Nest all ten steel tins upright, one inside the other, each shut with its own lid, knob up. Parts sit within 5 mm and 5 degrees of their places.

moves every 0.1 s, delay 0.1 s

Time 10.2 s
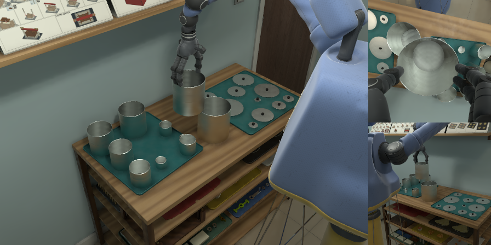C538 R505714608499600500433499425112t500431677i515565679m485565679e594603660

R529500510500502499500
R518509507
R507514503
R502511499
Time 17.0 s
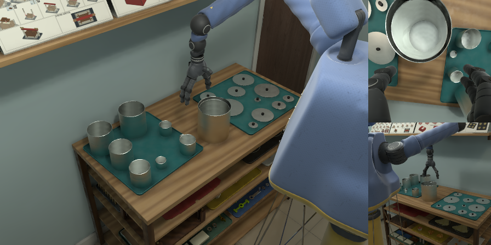C538 R513755630500600500431500428145t500415676i515583678m485583678e602624673

B499519496
B499532493
B498544490
B498554488
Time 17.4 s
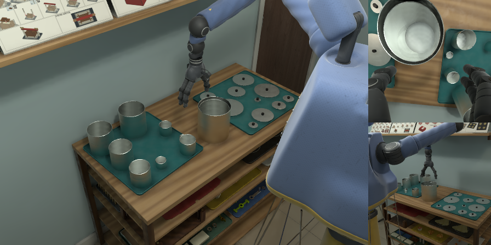C538 R512755626500600500430500428145t500415676i515583678m485583678e599624666

B498561487
B498564486
B498564486
B498560487
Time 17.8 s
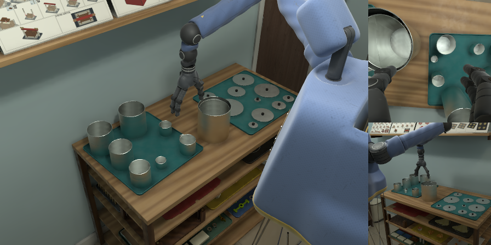C538 R502755606500600500427500431145t500415676i515583678m485583678e593624647

B498553489
B498544491
B499532493
B499519496
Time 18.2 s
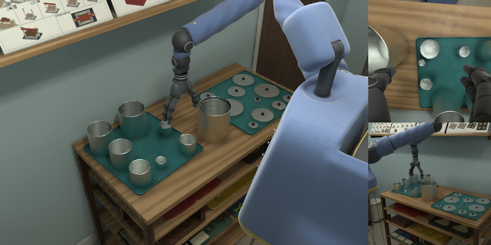C538 R495755592500600500425500434145t500415676i515583678m485583678e588624629

hold
hold
hold
hold
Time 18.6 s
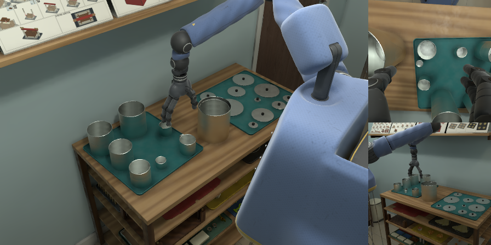C538 R494755591500600500425500434145t500415676i515583678m485583678e586624625

hold
hold
hold
hold
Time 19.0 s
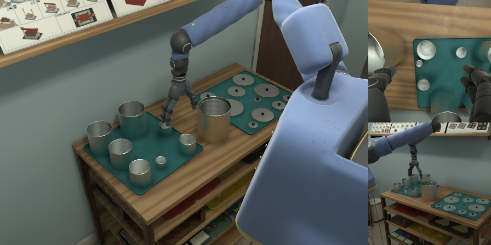C538 R494755590500600500425500434145t500415676i515583678m485583678e586624625

hold
hold
hold
R500503498e500507501
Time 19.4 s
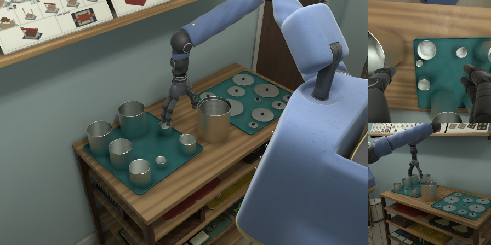C538 R494755590500600500425500434145t500415676i515583678m485583678e586624625

R500511498e501515501
R500519498e501522501
R500520499e501524501
R500517499e501521501
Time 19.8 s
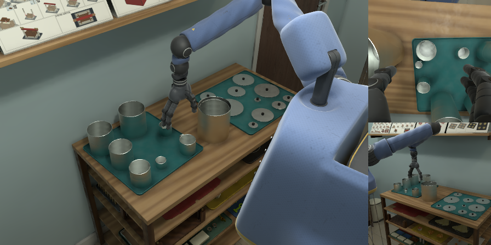C538 R494761590500600500425500434145t500415676i515583678m485583678e586629625

R501509499e502514501
R501502498
hold
hold
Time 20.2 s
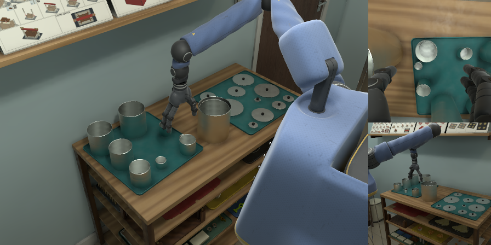C538 R494765590500600500425500434145t500415676i515583678m485583678e586634625

hold
R498499500
R491498504501500501500
R481496508
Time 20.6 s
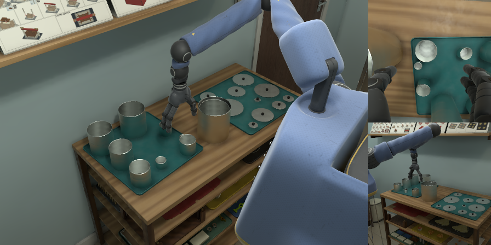C538 R493765590500600500425500434145t500415676i515583678m485583678e586634625

R469495515503500502500
R460494519504500503500e478499493
R456494522505500504500e476498492
R455493523506500505500e476499492
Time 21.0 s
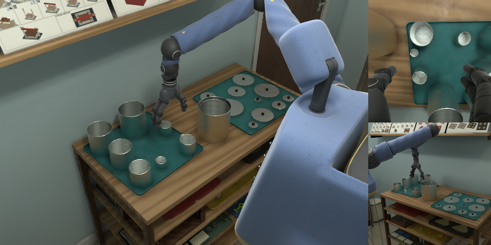C538 R480763598497600504425500434145t500415676i515583678m485583678e579634623

R455493524506500506500e477501492
R455494524506500506500e477503492
R455494524506500506500e476504491
R455494523507500506500e475505491
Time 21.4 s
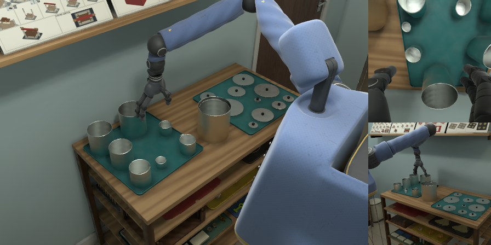C538 R460761609490599511425500434145t500415676i515583678m485583678e568634619

R454495523507500506500e474507490
R454495523506500506500e473509490
R458497522505500505500e474510490
R463499519504500504500e475510490
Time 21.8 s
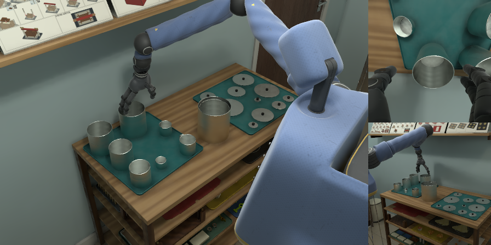C538 R441760620484597519425500434145t500415676i515583678m485583678e557635614

R475506513503500503500
R488509506
R497507501
hold
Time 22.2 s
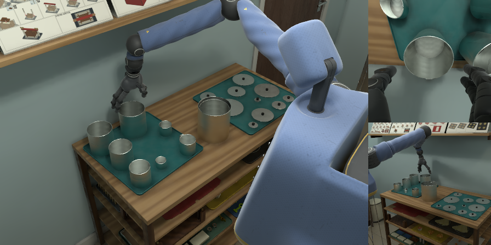C538 R432763625481596521425500434145t500415676i515583678m485583678e549639611

R501499498
hold
R500500498
R502506499
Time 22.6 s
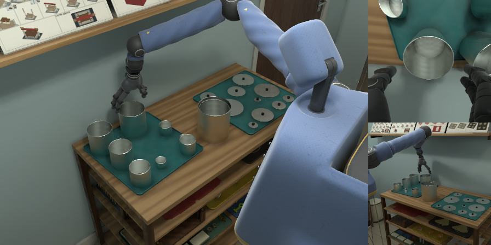C538 R432763625481596522425500434145t500415676i515583678m485583678e549639612

R504512499
R504514499
R502513499
R501514499
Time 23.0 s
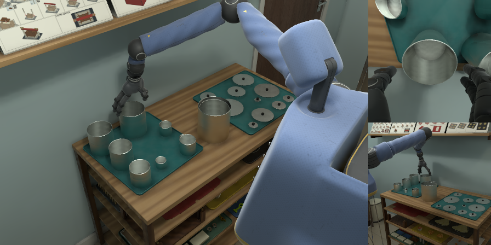C538 R433768625481596522425500434145t500415676i515583678m485583678e549642613

R501515498e495511500
R501515498
R500513498
R500508499
